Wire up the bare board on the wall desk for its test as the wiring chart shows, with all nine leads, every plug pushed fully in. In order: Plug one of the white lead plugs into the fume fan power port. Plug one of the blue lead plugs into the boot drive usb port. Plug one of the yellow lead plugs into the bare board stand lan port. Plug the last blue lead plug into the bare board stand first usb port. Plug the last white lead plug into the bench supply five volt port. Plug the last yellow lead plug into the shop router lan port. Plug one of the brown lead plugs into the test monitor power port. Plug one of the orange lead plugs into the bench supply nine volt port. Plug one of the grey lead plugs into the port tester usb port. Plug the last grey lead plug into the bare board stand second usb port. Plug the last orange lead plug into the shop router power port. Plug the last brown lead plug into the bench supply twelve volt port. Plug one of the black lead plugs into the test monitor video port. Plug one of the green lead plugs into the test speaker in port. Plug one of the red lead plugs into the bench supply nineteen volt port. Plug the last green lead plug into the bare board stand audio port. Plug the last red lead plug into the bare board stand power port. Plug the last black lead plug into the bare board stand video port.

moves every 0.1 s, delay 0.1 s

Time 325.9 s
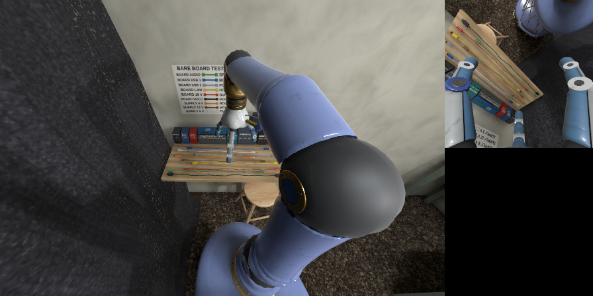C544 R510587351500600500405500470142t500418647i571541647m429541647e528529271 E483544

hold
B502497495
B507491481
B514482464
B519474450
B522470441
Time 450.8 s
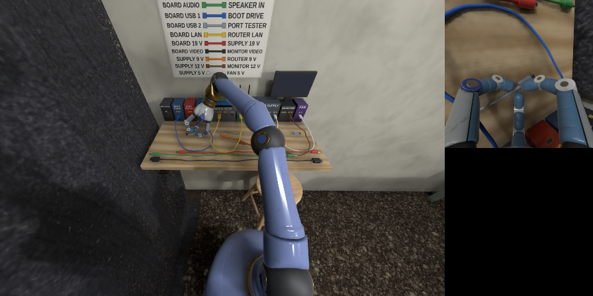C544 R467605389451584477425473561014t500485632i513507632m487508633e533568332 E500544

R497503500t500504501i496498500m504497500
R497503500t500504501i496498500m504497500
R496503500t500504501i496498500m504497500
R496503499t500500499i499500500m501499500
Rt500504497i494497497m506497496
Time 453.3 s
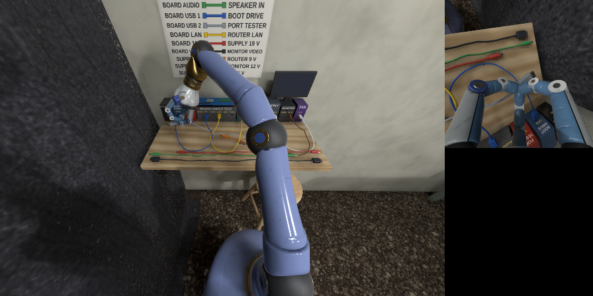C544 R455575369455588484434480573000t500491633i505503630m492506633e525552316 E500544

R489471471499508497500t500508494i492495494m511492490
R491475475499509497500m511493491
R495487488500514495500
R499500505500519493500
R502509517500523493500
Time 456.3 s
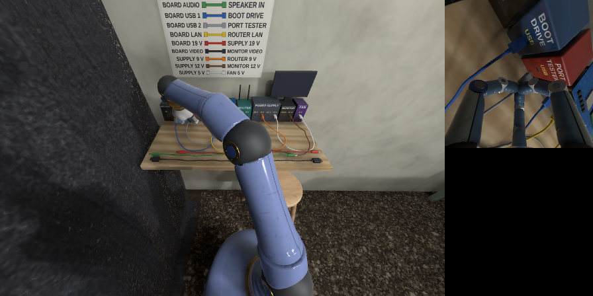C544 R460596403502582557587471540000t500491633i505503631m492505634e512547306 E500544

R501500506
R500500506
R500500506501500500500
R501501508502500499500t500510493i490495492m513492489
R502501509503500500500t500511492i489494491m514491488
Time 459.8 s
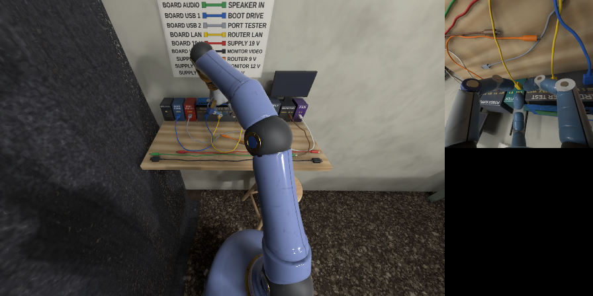C544 R512581392539590518437511577017t500483633i514508632m486508632e524547311 E500544

R529501500480476489500
R528504501480477490500
R528509500480478491500e509507511
R525517499481479492500e513504507
R524523499482481493500
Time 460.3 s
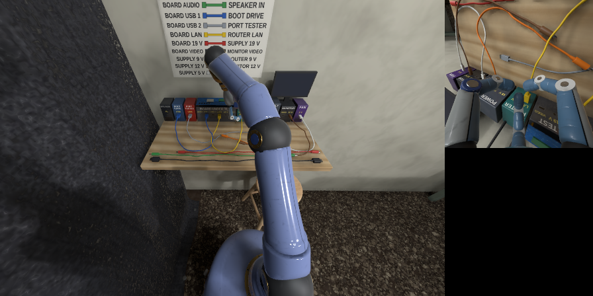C544 R527586392549587504417545534017t500483633i514508632m486508632e529551317 E500544

R522526499483482494500
R521525499484484495500
R513515499490490498500
hold
R500500499
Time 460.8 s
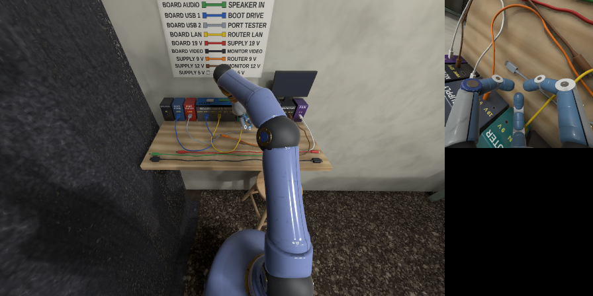C544 R535595391554584497416554504017t500483633i514508632m486508632e533552318 E500544

hold
R501501500
R507506499
R514512499500499500500
R516514499
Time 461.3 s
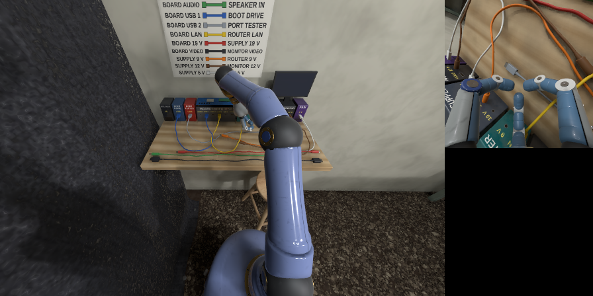C544 R538598391554584497416554504017t500483633i514508632m486508632e535551317 E500544

R515513499
R511512499
R507511499501499500500
R504511500
R503510500500500500500t500503500i498499500m502499500
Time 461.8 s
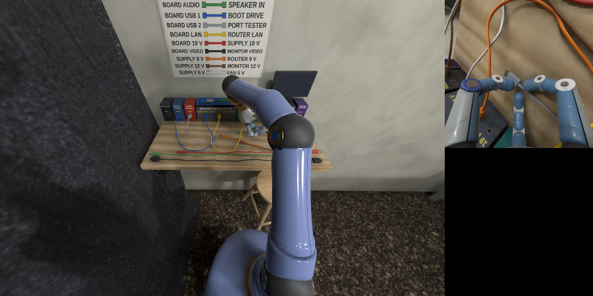C544 R544605391554584499416554503017t500483633i514508632m486508632e538549315 E500544

R502506500t500506500i496498500m504498500
R504505501
R504505501t500505500i496500501m505499500
R504504500t500499500i496500501m504499501
Ri496499501m500501501
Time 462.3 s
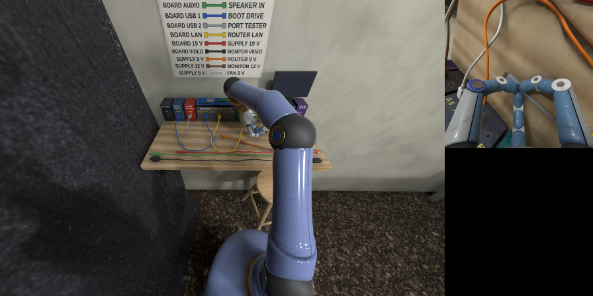C544 R544605391554584499416554503006t500489632i510504632m490505633e539549315 E500544

R504504500i496499501
Rt500503499i497500498m504499498
Rt500505498i496500497m506498497
R502499501i495499496m507497496
R502494500t500504498i494498495m507497495
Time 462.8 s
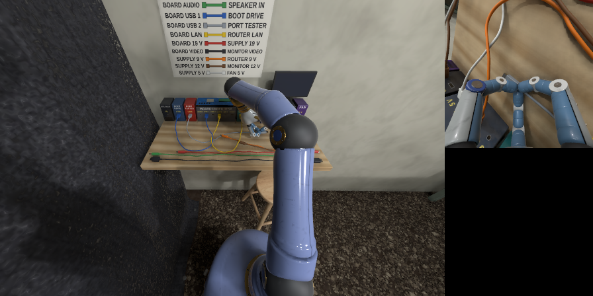C544 R545605391554584499416554503003t500491631i508503632m491504632e539549315 E500544

R501486500t500504498i493497495m508496495
R500481500t500504498i492497494
R500487500t500504498m509496494
Rt500504498i490496493m510495493
Rt500505497i490495492m511495492
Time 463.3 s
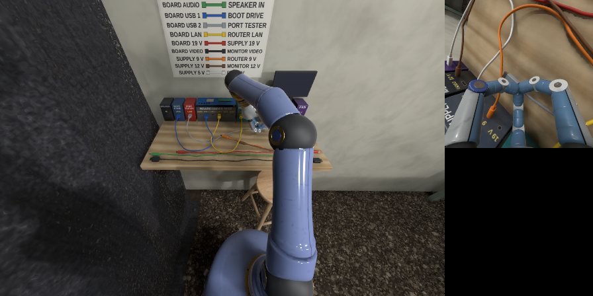C544 R545599390554584498416554503001t500493630i508503632m491504632e539548314 E500544

Ri489495491
R498498500500498500500t500506497i488495491m512494491
R489487500499489504500i487494490m513494490
R479476501497479507500t500507496
R474472501498474508500i486493488m514493488
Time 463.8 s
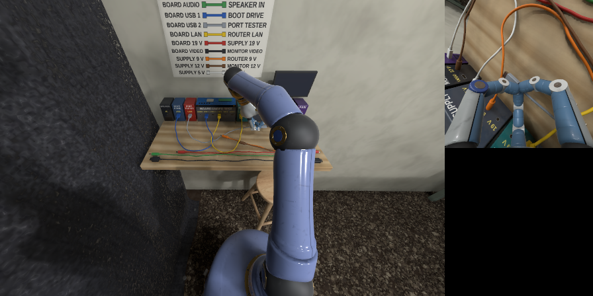C544 R541594391549587505414550488001t500493630i508504633m491504633e538546312 E500544

R472476501499473508500t500508495i485493488m515492488
R469483501499472507500
R465492502500472505500
R463497502502472504500
R463499502503472503500
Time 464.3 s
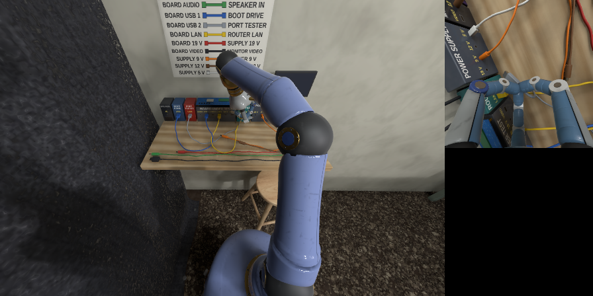C544 R522587393531591526427541445000t500494631i508504633m492504633e539541304 E500544

R462500502504472502500e504493489
R461501502505472501500
R463502502506473500500
R463504502507473499500
R466508502508473498500
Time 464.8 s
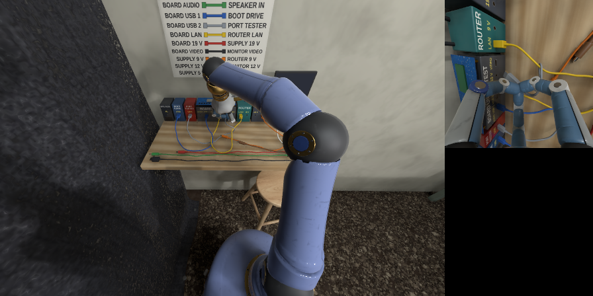C544 R501587394513588546463547420000t500494631i508504633m492504633e539538298 E500544

R468513502509474497500
R475516504508478497500
R482515507506484498500
R490513513504491500500
R496511515
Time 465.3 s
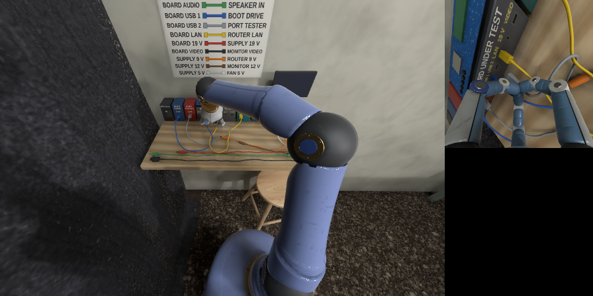C544 R489594398498581559494558419000t500494631i508504633m492504633e540537298 E500544

R500506510
hold
hold
hold
hold
